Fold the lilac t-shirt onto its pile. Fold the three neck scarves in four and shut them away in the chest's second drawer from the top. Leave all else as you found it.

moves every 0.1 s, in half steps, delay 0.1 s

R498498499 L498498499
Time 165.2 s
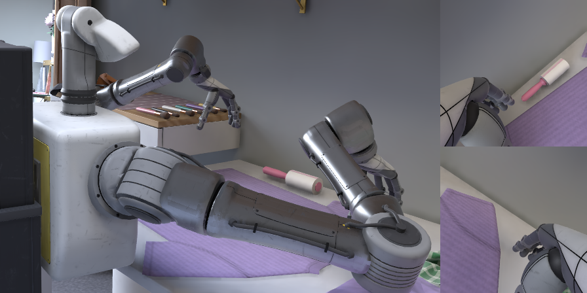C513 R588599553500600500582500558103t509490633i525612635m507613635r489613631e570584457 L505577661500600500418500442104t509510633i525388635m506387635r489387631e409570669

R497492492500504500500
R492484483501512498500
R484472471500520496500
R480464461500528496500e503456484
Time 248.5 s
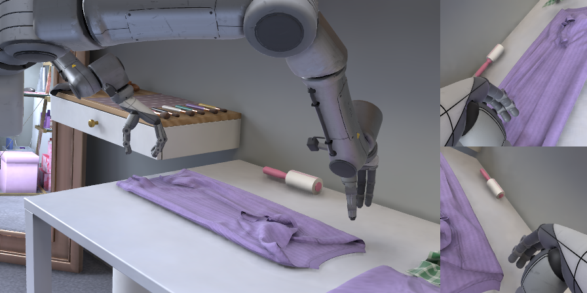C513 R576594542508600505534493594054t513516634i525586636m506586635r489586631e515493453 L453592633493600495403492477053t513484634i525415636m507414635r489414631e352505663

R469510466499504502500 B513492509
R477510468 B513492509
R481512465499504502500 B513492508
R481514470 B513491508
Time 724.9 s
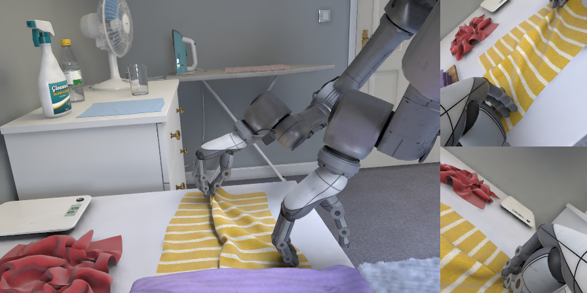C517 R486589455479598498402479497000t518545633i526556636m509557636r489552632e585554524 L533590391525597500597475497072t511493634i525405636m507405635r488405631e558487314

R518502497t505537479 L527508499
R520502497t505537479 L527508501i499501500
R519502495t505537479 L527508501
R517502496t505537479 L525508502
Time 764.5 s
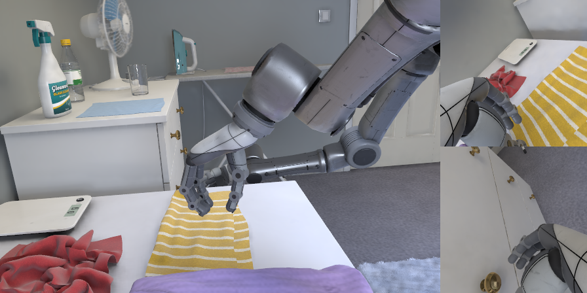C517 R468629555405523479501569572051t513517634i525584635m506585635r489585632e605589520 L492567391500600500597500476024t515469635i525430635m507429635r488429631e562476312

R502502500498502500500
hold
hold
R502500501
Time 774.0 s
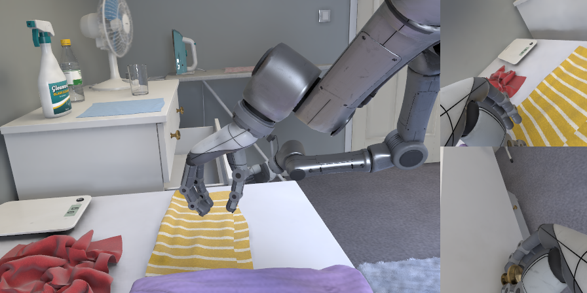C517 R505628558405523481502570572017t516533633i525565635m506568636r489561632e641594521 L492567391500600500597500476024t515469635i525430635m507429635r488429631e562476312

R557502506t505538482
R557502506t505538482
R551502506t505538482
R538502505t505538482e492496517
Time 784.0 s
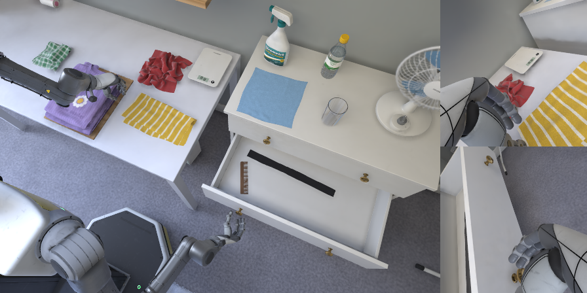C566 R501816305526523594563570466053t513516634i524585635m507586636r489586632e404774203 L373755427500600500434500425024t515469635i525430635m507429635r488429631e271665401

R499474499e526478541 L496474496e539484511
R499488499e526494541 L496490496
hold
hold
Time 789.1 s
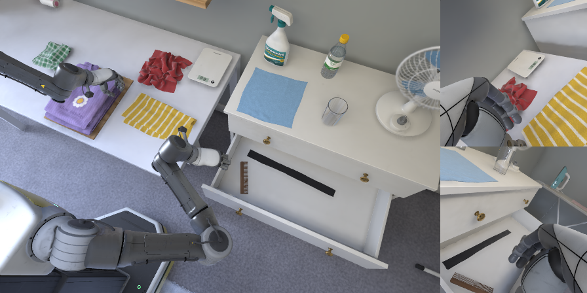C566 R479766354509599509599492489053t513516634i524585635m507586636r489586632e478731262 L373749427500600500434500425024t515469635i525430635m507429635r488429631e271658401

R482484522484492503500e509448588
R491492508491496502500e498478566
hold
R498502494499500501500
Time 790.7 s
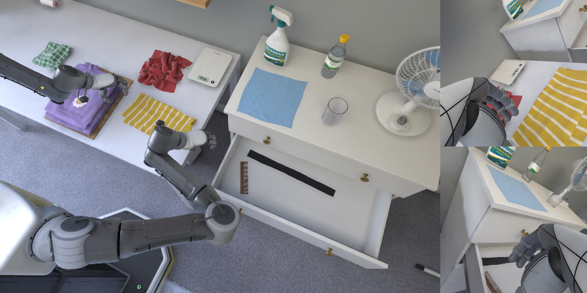C566 R465762369506600502591493540055t513515634i524587635m507587636r489587632e485710276 L374752422500600500419500442056t513485634i525413635m507413635r488413631e269660401

R467498524503466500500 L497514481499516501500
R469498522501466501500e487518536 L497516481499516501500
R469498522501468501500 L497516481499516501500
R468500521500468500500 L497516481499516501500
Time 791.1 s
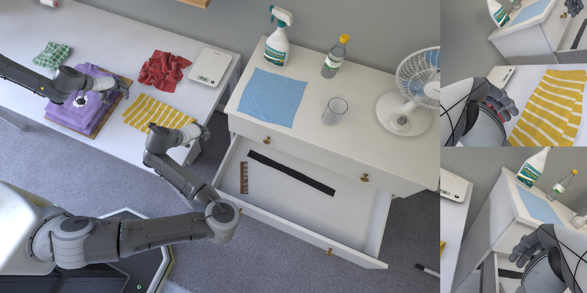C566 R458761375505600504578493562055t513515634i524587635m507587636r489587632e485709277 L374754420500600500412500452056t513485634i525413635m507413635r488413631e268660401

R471502518500466500500 L498516480499516501500
R473504518500466500500 L500518476499516501500
R475504517501466501500 L503518473499518501500
R474506515500466503500 L504518472499518501500
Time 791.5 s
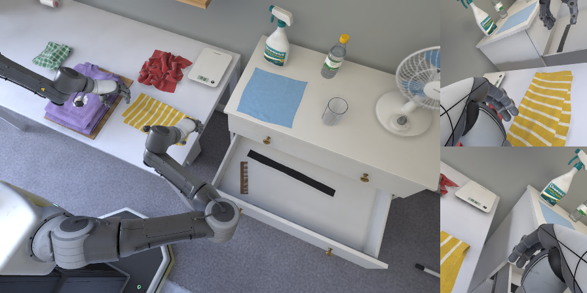C566 R451761381504600505557493582055t513515634i524587635m507587636r489587632e485708277 L375756416500600500406500465056t513485634i525413635m507413635r488413631e269661402

R475506514499466501500 L504516472499516501500
R475504517500466500500 L504518472499516501500
R475504517500468500500e492496542 L504518472499516501500
R474504515499468501500e490496546 L503520470499516501500
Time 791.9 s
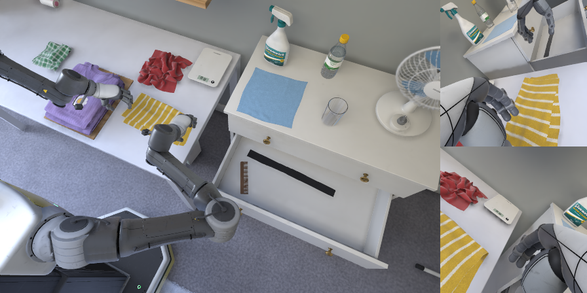C566 R447761384503600505537494593055t513515634i524587635m507587636r489587632e485707278 L377758412500600500403500476056t513485634i525413635m507413635r488413631e271661402

R474504515499466501500e489502545 L503520470499516501500
R474504515500466503500e487502549 L503518470497518500500
R474506515499466501500e489500550 L503518470497518500500
R475506517500466500500e487498554 L505518469499516501500
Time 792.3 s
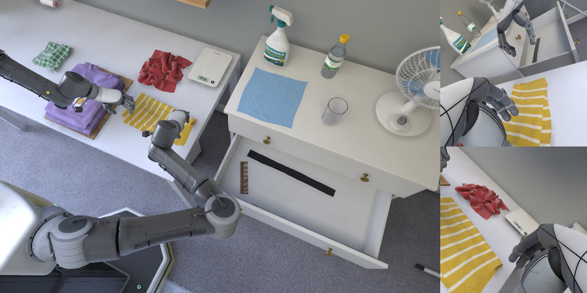C566 R441762388501600504512495599055t513515634i524587635m507587636r489587632e486704280 L379760408501600500401501488056t513485634i525413635m507413635r488413631e273662403

R475504517500468500500 L505518469499516501500
R474504515499468501500 L505520469499516501500
R472506514499466501500 L505520469499516501500
R471508515499466501500 L506520468499518501500
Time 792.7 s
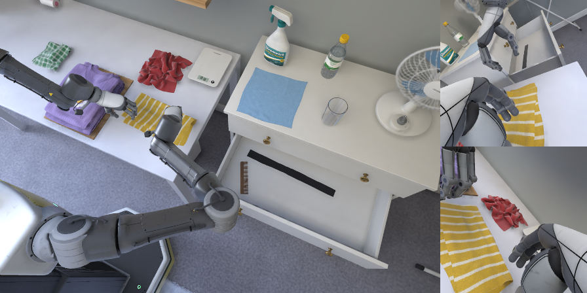C566 R436762393500600504486496599055t513515634i524587635m507587636r489587632e485701284 L381762403501600500400501500056t513485634i525413635m507413635r488413631e277662403

R469512517499468501500 L509520468497518500500
R467516514500468500500 L515522468496516501500
R464516514500466500500 L515524468497516503500
R464518514497466500500 L515524465499516501500
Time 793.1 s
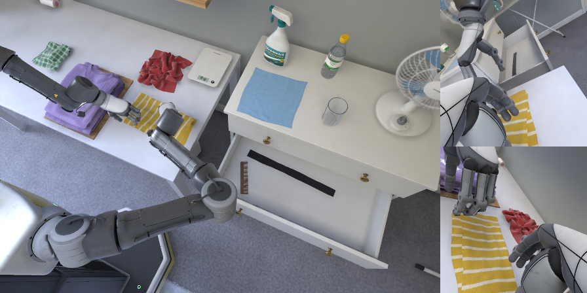C566 R429765397499600503461496592055t513515634i524587635m507587636r489587632e484698290 L385765399501600499401501514056t513485634i525413635m507413635r488413631e283661403

R462516515499466499500 L515524465499516501500
R462516515500466500500 L513524467499516501500
R464518514499468499500 L515522468497516500500
R465516515499468499500 L515524468497516500500
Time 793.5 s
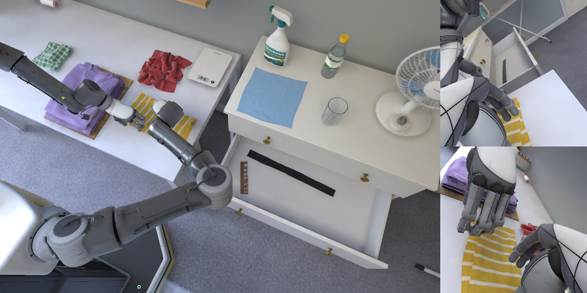C566 R422768402498600503438497579055t513515634i524587635m507587636r489587632e481695299 L389768394501600499403501526056t513485634i525413635m507413635r488413631e291661403

R464516516499466499500 L515522468499516501500
R459514515499466499500 L513522467500516500500
R457512512500466497500 L515522468499516499500
R451510509501466499500 L513524470497514500500
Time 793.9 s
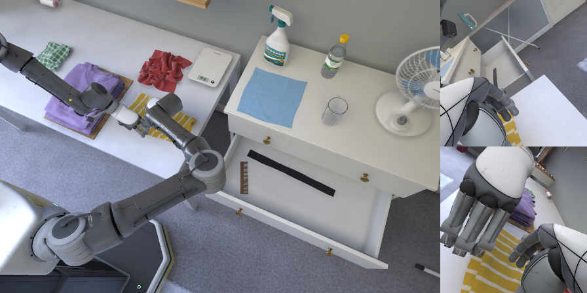C566 R415771406498600501421497561055t513515634i524587635m507587636r489587632e476693309 L393771389502600499408502538056t513485634i525413635m507413635r488413631e300661403

R456508505500470500500 L511520474499512501500
R462504496499476499500 L505516479499508501500
R469500490 L499510484
R475496487501492499500
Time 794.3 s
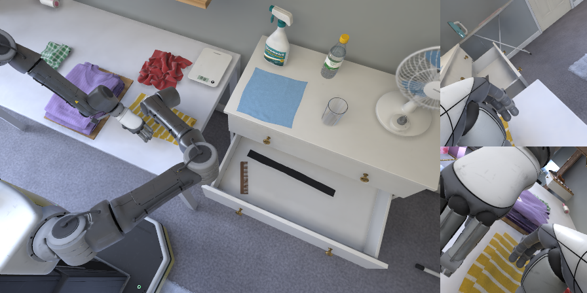C566 R410773409497600501411497546055t513515634i524587635m507587636r489587632e471695317 L397773385502600498411502546056t513485634i525413635m507413635r488413631e307660401

L495510491
hold
R475498484
B506502500
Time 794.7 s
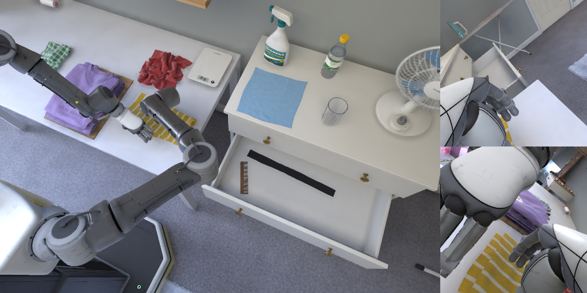C566 R410773409497600501411497545055t513515634i524587635m507587636r489587632e470696317 L397773385502600498411502546056t513485634i525413635m507413635r488413631e307661401

R477496483 B515505500
B524507500
R482502495 B531510500
B536511500
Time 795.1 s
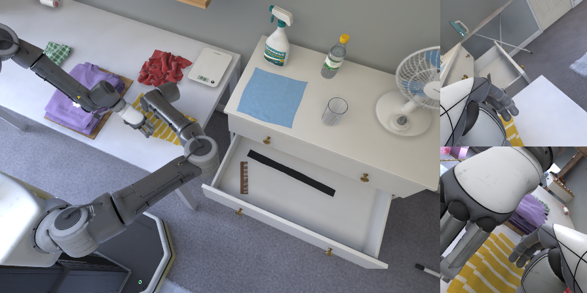C566 R410773419497600501410497544055t513515634i524587635m507587636r489587632e471696328 L398773395502600499411502546056t513485634i525413635m507413635r488413631e309661411

R488498492 B536511499
L494506490500500500500 B533511500
B528509500
R474494480 B520506500
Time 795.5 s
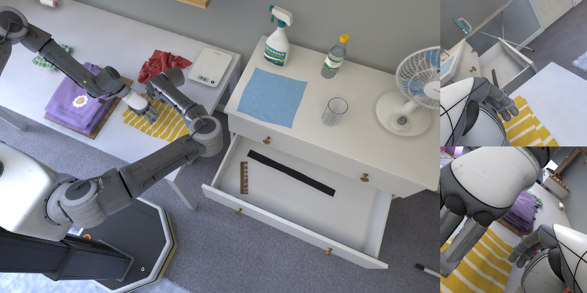C566 R413773434497600501411497546055t513515634i524587635m507587636r489587632e473696339 L400773409502600499411502546056t513485634i525413635m507413635r488413631e310661423

R473494479 B509503500
R470492476
R467490475503492500500 L494508487
R467494478
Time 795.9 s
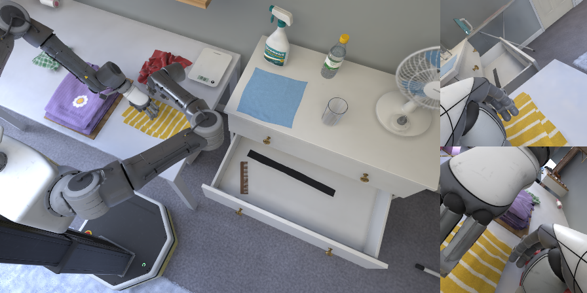C566 R413773437498600501411497546055t513515634i524587635m507587636r489587632e474696344 L400772412502600498412503546056t513485634i525413635m507413635r488413631e310661429

R471500483500492500500
R477500489
R482498489
R484496488
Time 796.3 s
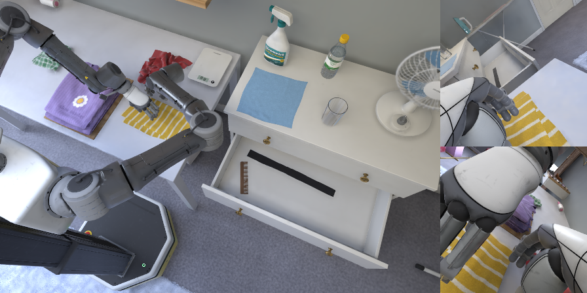C566 R412773436497600501410497544055t513515634i524587635m507587636r489587632e474696345 L400773413502600499411502546056t513485634i525413635m507413635r488413631e311661429

hold
hold
R478504485 L496516493
R478512485 L496526493
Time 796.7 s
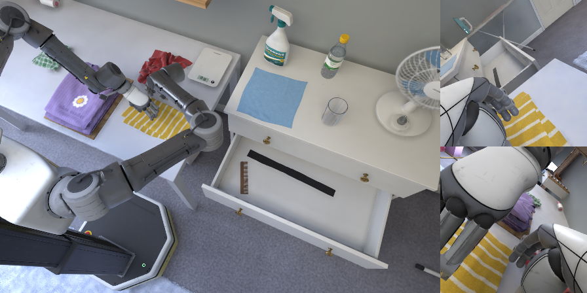C566 R413773436497600501411497545055t513515634i524587635m507587636r489587632e474696345 L400773413502600499411502546056t513485634i525413635m507413635r488413631e311661429

R478522485 L496534493
R480528483 L496540493
R481532485501498499500 L496542493
R481530485 L496544493
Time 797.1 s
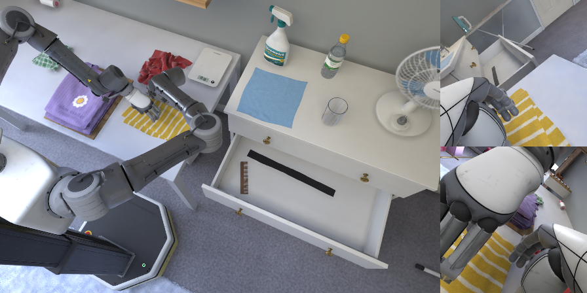C566 R413779436497600501411497545055t513515634i524587635m507587636r489587632e473699345 L401779413502600499411502546056t513485634i525413635m507413635r488413631e311666430

R481530485 L495544491
R481532485500496497500 L495544491
R480530486 L496544493
R480530486 L495544494
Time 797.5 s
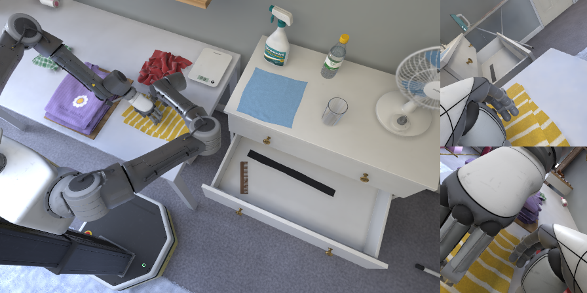C566 R413787435498600501411498545055t513515634i524587635m507587636r489587632e472704345 L401787413502600499411502546056t513485634i525413635m507413635r488413631e312673430

R478530485 L496544493
R480530486 L496542493
R480528486 L494542490
R480526486 L492542491
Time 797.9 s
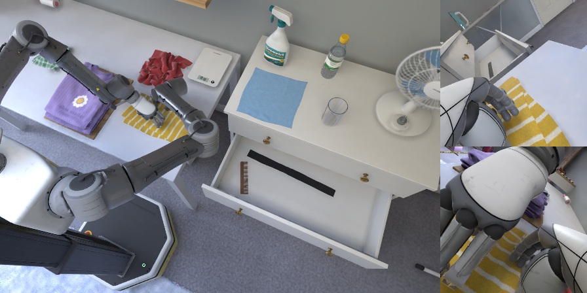C566 R413795435498600501411498546055t513515634i524587635m507587636r489587632e470709345 L402794414502600499411502546056t513485634i525413635m507413635r488413631e313681430

R478520487 L492538491
R475512487 L494528490
R477502489 L492518488
R478498487 L491514490
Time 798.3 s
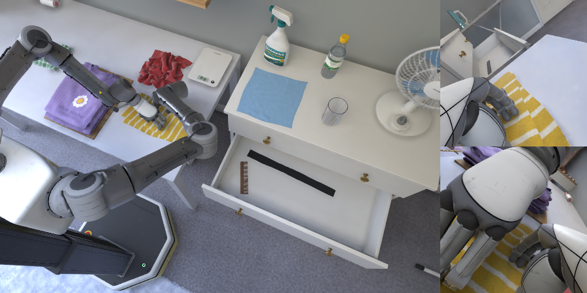C566 R413799435498600501411498546055t513515634i524587635m507587636r489587632e468713345 L402799413502600499411502546057t513486634i525413635m507413635r488413631e314686430

hold
Rt500499500 L492514491499500501500
hold
Rt500498500
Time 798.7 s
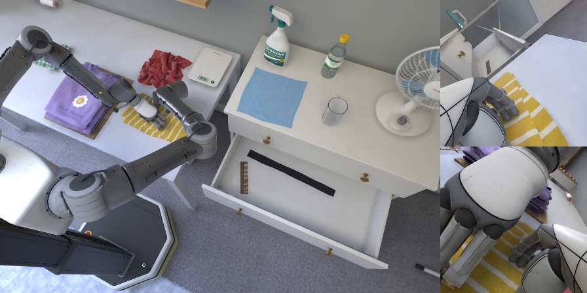C566 R413799435499600501411499546055t513516634i524587635m507587636r489587632e468713345 L402799413502600499412502547057t513486634i525413635m507413635r488413631e314686430

Rt500502500i500498500m500497500r500497500 Lt501496500i500502500m500503500r500502500
Rt501504500i500495500m500495500r500495500 Lt501493500i500505500m500505500r500505500
R475498487m500495500r500495500 L491516492t501494500
Rt501504500i500495500m500495500r500495500 Li500505500m500505500r500505500
Rt501504500i500496500m500496500 Lt501495500
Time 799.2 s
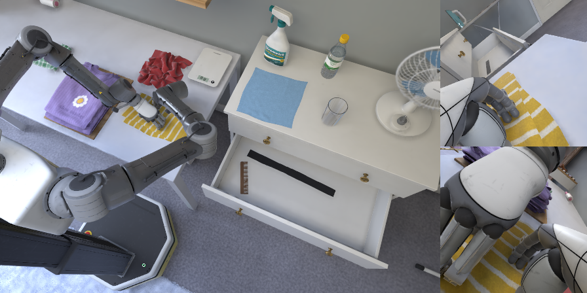C566 R413799435499600501411499546049t513517634i524583635m507583635r489583632e468713345 L402799413502600499412502547051t513484634i525417635m507417635r488417631e314686430

Lt501495500
Rt501505500
Rt501511499i500494499m500497499r500497500 Lt501494500i500501500
Rt502525495i499487497m499493498r500494500 Lt500496500r500502500
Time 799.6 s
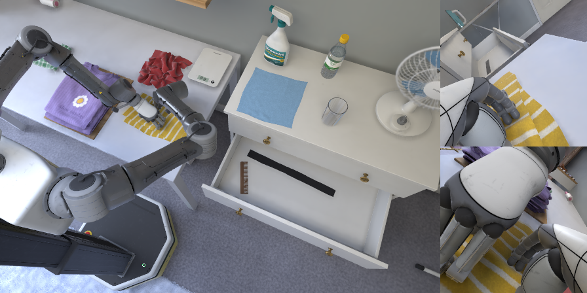C566 R413799435499600501411499546045t513518634i524579635m507580635r489580632e468713345 L402799413501600500412501547048t513484634i525420635m507420635r488420631e314686430

Rt503531492i499483496m499490498r500494500 Lt502480497i499510499m499505499r500505500
R475498487501496501500t501517496i499490498r500494500 L492516491t503466491i499517496m499509497r500505500
Rt498501500i500497500m500495500r500493500 Lt503466491i499517496m500510498r500505500
Rt497492503i501501501m500498501r500493500 Lt500486496i500510498m500508499r500506500
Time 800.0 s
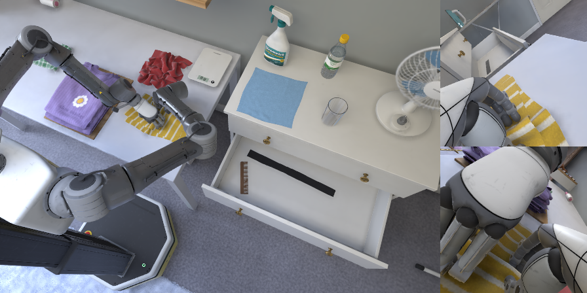C566 R413800435498600501411498546005t518545628i524564632m506570633r489573632e468713345 L402800414501600499412502547023t516467632i524429634m506425634r488424631e314686430

Rt497492503i501502502 Lt498503503i500502501m500504501r500507500
Rt498496502i500501501m500499501r500497500 Lt498504503i500502501m500503501r500507500
R474494486t499496501i500501501r500497500 Lt498504503i500501501m500503501r500506500
Rt499496502 Lt498504502i500500501r500505500
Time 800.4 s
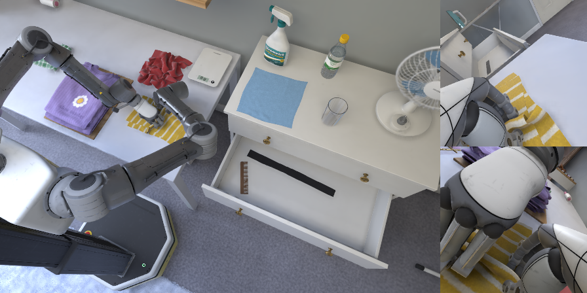C566 R413800435498600501412498547011t517538632i524564633m506568634r489566632e468713345 L402800413502600499412502547005t518456630i524437633m506433634r488432631e314687430

Rt499495502i501502501m500500501r500498500 Lt498505502r500505500
Rt499495502 Lm500501501
Rr499498500 Lt499505501i501498501r500503500
Rm500500501
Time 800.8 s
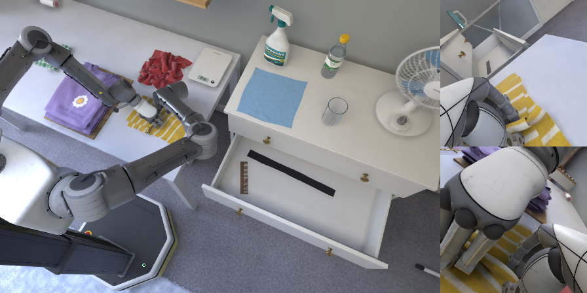C566 R413800435498600501411498546013t516536633i525566634m506567635r489563632e468713345 L402800413502600499412502547008t517461632i524438634m506436635r488439631e314687430

Lt499505501
hold
Rt499496501i500500501 Li500498501
Rt499499500i500498500m500499500 Lt499500501i500500501m500501500
Rt501512497i499491498m500495499r500499499 L492512491t501488497i499506498m500504499
R478496487t502526490i498484494m500491497 Lt502474489i498514494m500509496
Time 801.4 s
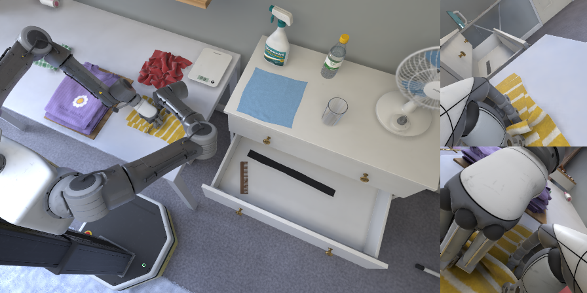C566 R413800435498600501411498546013t516536633i525565635m506566635r488562632e468713345 L402799413502600499412502547010t516463633i524438635m506436635r488440631e314687430

Rt504534483i497480491m500489495r500498500 Lt504466483i497520491m500512495r500502500
Rt503529485i497482492m500490496r500497500 Lt503471484
Rt503528485 Lt503471485
Rt503527486i498481492m500492497r500498500 Lt503471484i500520491m499509496r500502500
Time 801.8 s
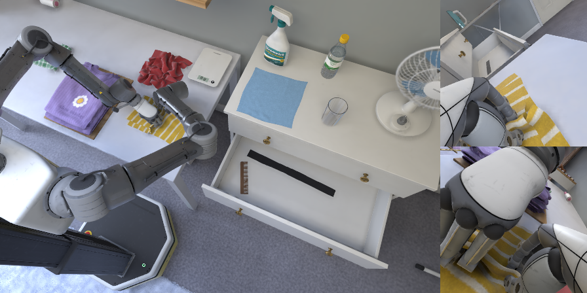C566 R413800435498600501412498547000t518546630i524560633m506559633r488560631e468713345 L402800414502600499412502547000t518455631i521440634m507441633r488441631e314687430

Rt503528485i499479491m499492497r500498500 Lt503470484m499510496r500502500
Rt503528485i497478491m499491497r500497500 Lt503470484i498521491m499511496r500503500
Rt503528485m499490496 Lt503470484i493518492m499511495
Rt503529485i499477490m500491496 Lt503469484i493519492m499511495r500503500
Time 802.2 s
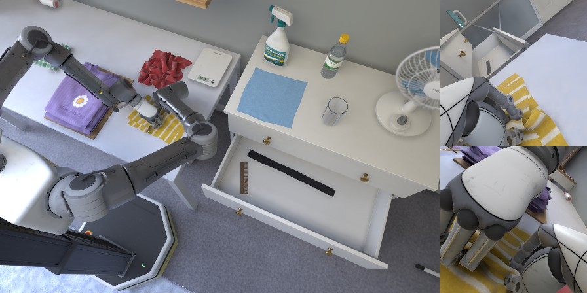C566 R413800435498600501412498547000t518547631i522561635m506558633r488557631e468713345 L402800414502600499412502547000t518454631i528443634m507441634r488442632e314686430

Rt503529484i496477489r500498500 Lt503469484i497522490
Rt503529484i495477489m500490495 Lt504469483i499524489r500502500
Rt503529484 Lt504468483m500511495r500503499
R475492487t503529484 L489510488t504468482
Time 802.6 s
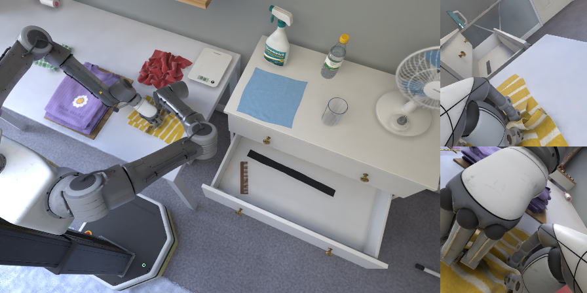C566 R413800435498600501412498547000t518548630i526560635m506557634r488555631e468713345 L402799414502600499412502547000t518454631i526441635m506443634r488444632e314686430

R475486487t503529484 L491502490t504468482
R477474489t503529484i494476489r500499500 L491490490t504468482i494524489m499512494r500503499
R478460487t503529484 L491476490t504468482
R478454487t503529484 L492470488t504467482
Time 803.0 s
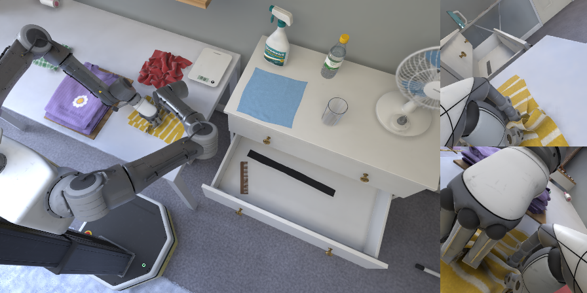C566 R413798435498600501412498547000t519549631i527560635m505557634r488554631e469712344 L402798414502600499412502547000t518454631i526441635m507443635r488446632e314684430

R477452486t503529483m500489495e472496535 L492470488t504467482m498512494
R475454487t503529483r500499500 L492472488t504466482
R477454489t503529483i493475488 L491470490t504466481i494524488r501503499
R478454487t503529484 L492470488t504466481m500513493
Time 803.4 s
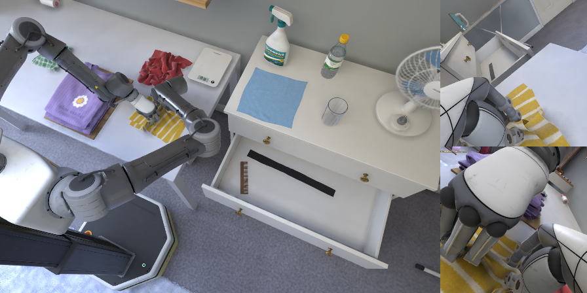C566 R413790435498600501412498547000t519549631i527560636m505556634r488553631e471706344 L402789414502600499412502547000t518454632i526441636m506443635r488446632e313676430

R478452487t503529483 L492470488499498501500t504466481i494525488
R478454487t503529483 L492470488t504466481r500503499
R477454486t503529483 L492470488t504466481
R477454486t503529484 L494470487499498501500t504466481
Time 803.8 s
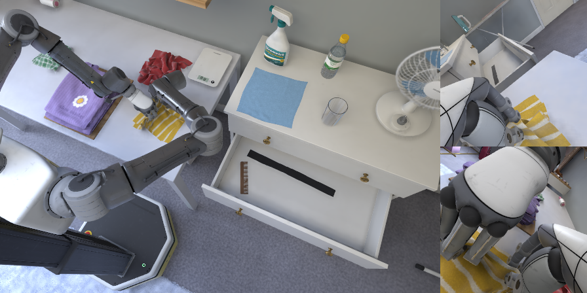C566 R413781435498600501412498547000t519549631i526561636m505556634r488552631e473702343 L402780414502600499411502546000t518454632i525441636m508444635r489446632e312668430

R480454486500494497500t503529484e471498539 L494470487t504466481
R480456486t503529483e471498539 L494470487499498501500t504466481
R480456486t503530483i494473488m501489495r500499500e472504535 L494470487t504466481
R480456486501494499500t503530483e472506535 L494470487t504466481
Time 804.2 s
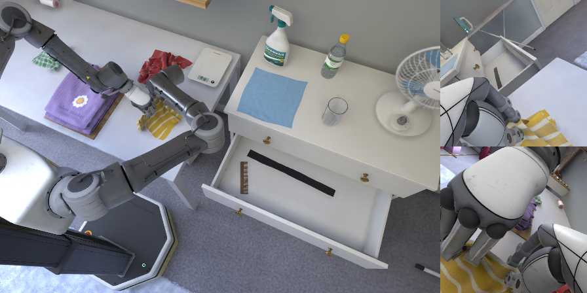C566 R413772434499600501411498546000t519550631i526561636m505556634r488552631e475696343 L402772413502600499411502546000t518454632i525441636m508444635r489447632e312660428

R480456486t503530482i494473487e471504539 L495470488499496501500t504465481
R480458486t504531482i493473487m500488494 L492470488t504466481
R481458485500494500500t504531482 L492468488t504465481
R482456486t504531482 L495468488t504465481i494526488
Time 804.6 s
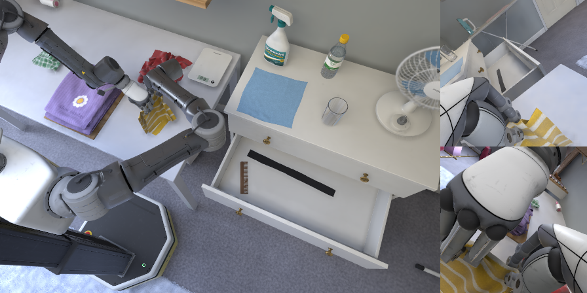C566 R413763434498600501411498546000t519549631i526561637m506556635r488551631e476690342 L402762413502600499411502545000t518454632i525441636m508444635r489446632e311649426

R481456488501492499500t504531482 L495468488t504465481
R481462485t504531482 L495472488t504465480i494526487
R481470485t504531482 L496480490499496501500t505465480m497514493
R481478488t504531482 L495490491t505465480
